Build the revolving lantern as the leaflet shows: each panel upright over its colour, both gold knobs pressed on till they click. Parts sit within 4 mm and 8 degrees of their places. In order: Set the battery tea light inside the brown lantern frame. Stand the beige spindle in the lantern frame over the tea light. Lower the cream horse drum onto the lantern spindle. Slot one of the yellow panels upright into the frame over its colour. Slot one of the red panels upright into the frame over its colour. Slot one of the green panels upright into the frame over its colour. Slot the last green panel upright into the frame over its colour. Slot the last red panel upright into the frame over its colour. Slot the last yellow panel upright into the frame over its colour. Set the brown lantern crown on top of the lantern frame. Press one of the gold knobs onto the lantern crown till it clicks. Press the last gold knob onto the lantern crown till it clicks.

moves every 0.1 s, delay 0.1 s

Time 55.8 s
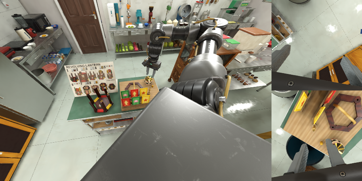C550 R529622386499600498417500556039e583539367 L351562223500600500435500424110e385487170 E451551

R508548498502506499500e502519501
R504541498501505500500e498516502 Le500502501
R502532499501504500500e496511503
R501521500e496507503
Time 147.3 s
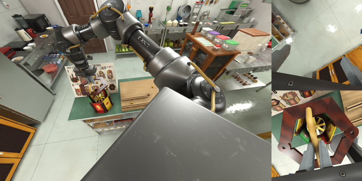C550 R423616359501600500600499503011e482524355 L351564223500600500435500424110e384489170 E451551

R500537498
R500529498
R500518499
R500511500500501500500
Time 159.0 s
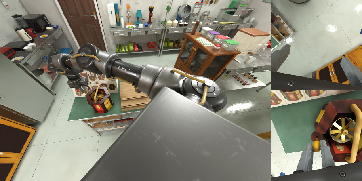C550 R401637358500600500598500520017e457552333 L351564223500600500435500424110e384488170 E451551

R500502501
R500504500
R500504500
R500505500
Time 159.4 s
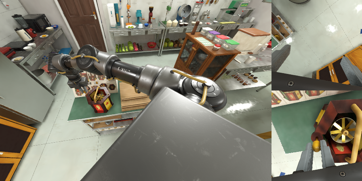C550 R401638358500600500598500520017e457553332 L351564223500600500435500424110e384488170 E451551

R500505500
R500506500
R501505500
R501505500
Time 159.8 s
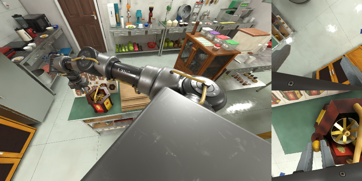C550 R401640358500600500598500520017e456555331 L351564223500600500435500424110e384488170 E451551

R500505501
R500505500
R500505500
R500505499
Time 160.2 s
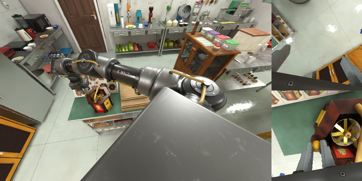C550 R401642358500600500598500520017e456557331 L351564223500600500435500424110e384488170 E451551

R500505500
R500504500
hold
hold
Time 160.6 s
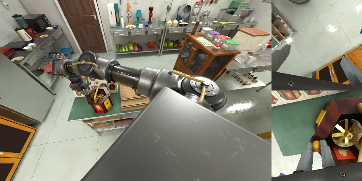C550 R401644358500600500598500520017e456558330 L351564223500600500435500424110e384488170 E451551

hold
R500500500
R500502500
R500504500
R500506500
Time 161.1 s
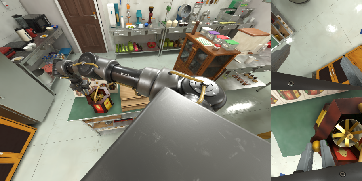C550 R401645358500600500598500520017e456559330 L351564223500600500435500424110e384488170 E451551

R500506500
R500506500
R500508500
R500511500
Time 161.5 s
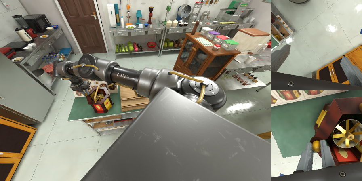C550 R401646358499600501598500520017e455560330 L351564223500600500435500424110e383489170 E451551

R500513500
R499501502500500500500
R499501501
hold
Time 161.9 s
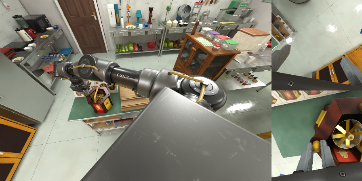C550 R401646358499600501598500520017e455560330 L351564223500600500435500424110e383488170 E451551

R500501500500500500500
hold
R499501501
hold
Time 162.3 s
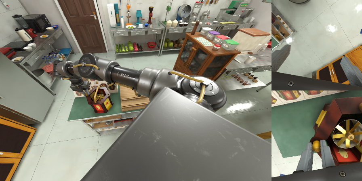C550 R401646358499600501598501520017e455560330 L351564223500600500435500424110e383488170 E451551

R500501500
R500500500
hold
hold
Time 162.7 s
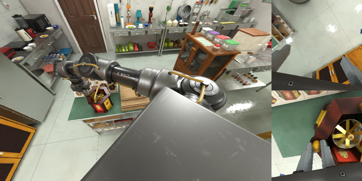C550 R401646358500600500598500520017e456560330 L351564223500600500435500424110e384488170 E451551

hold
R500500500500500499515
hold
R499500500500500500500
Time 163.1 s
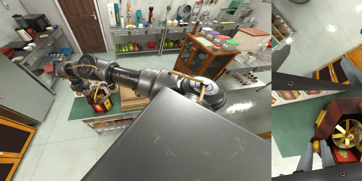C550 R401646358500600500598499520021e455560329 L351564223500600500435500424110e384488170 E451551

R500500500
R501497500
R501490501
R502481501
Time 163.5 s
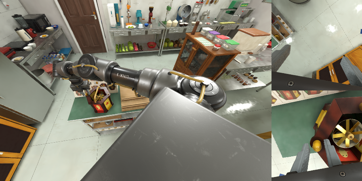C550 R401646358500600500598500520032e455560329 L351564223500600500435500424110e384488170 E451551

R506470502
R514466505500500500508
R528470511
R542478515
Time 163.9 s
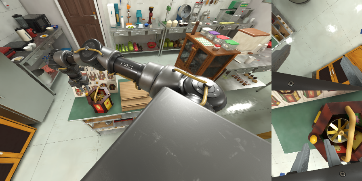C550 R405634360500600501598500520033e460550337 L351564223500600500435500424110e384488170 E451551

R550487518e551477551
R553495520e552479544
R554502519
R553505518
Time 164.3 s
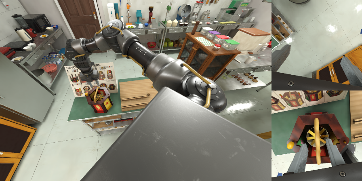C550 R424629367500600501598500520040e479540357 L351564223500600500435500424110e383488169 E451551

R553508517
R552509518
R552511519
R553512519499501499500
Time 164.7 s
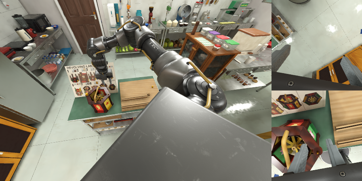C550 R446633374500600501598500520040e500539370 L351564223500600500435500424110e384488170 E451551

R552514518
R552515518
R551515518500500500500
R550515518
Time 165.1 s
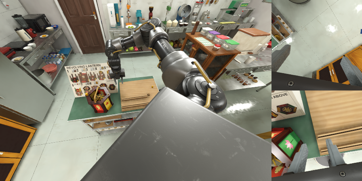C550 R467638382500600500598500519040e519542377 L351564223500600500435500424110e384488170 E451551

R551516518
R550517518
R550517518
R550518518
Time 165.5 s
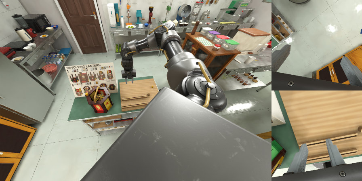C550 R488645390500600500598500519040e538546379 L351564223500600500435500424110e383488169 E451551

R550518518
R550519517500501500500e535505496
R549519517e532507494
R548520518e530510493
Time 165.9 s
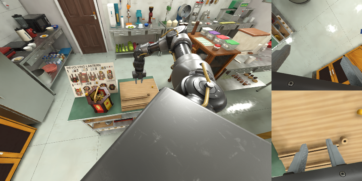C550 R509653397500600500598500518040e554550377 L351564223500600500435500424110e383488170 E451551

R549521518
R548522517e526514492
R547522517e523515492
R544522516e517511493
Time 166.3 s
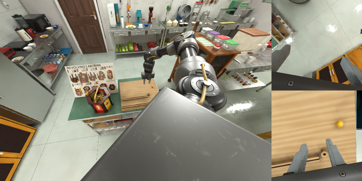C550 R529662405500600500598500518040e566554375 L351564223500600500435500424110e383488169 E451551

R536519513
R528517510
R517513506
R508509503
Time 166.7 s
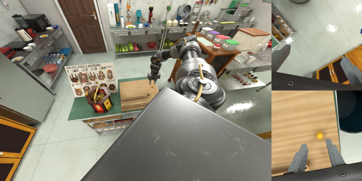C550 R543670410500600500598500518040e570559373 L351564223500600500435500424110e383488169 E451551

R503505501
hold
hold
R499506500
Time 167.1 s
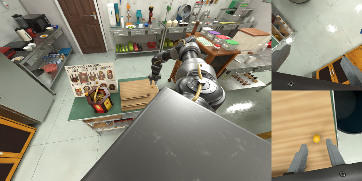C550 R544672410500600500598500518040e570560373 L351564223500600500435500424110e384488170 E451551

R499513500
R499520499
R500522500
R500519500
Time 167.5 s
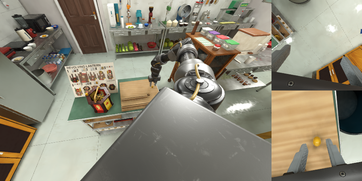C550 R544678410500600500598500518040e568563373 L351564223500600500435500424110e384488170 E451551

R500512500
R501505500
R500501499
hold
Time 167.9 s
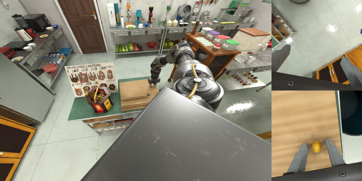C550 R544682410500600500598500518040e565566373 L351564223500600500435500424110e384488169 E451551

R499500500500501500460
hold
R500500500
hold
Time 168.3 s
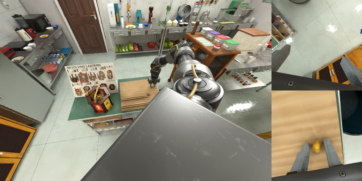C550 R544682410500600500599500517025e565566373 L351564223500600500435500424110e384488170 E451551

hold
hold
hold
hold
R499492500
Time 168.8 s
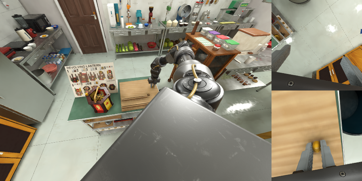C550 R544682410500600500599500517017e565566374 L351564223500600500435500424110e384488170 E451551

R497484499
R487476493
R476473487
R465471482500499500500
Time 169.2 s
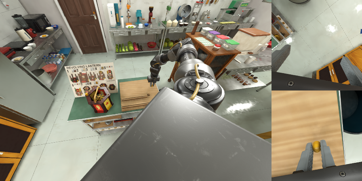C550 R540675408500600500599500517017e567563373 L351564223500600500435500424110e383488169 E451551

R460471480
R457472478e489488505
R456473478e484487506
R457474478
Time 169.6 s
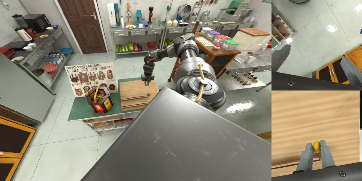C550 R524663400500600501598500518017e567557374 L351564223500600500435500424110e384488170 E451551

R456475478
R456476477
R455476477499499500500
R455477477
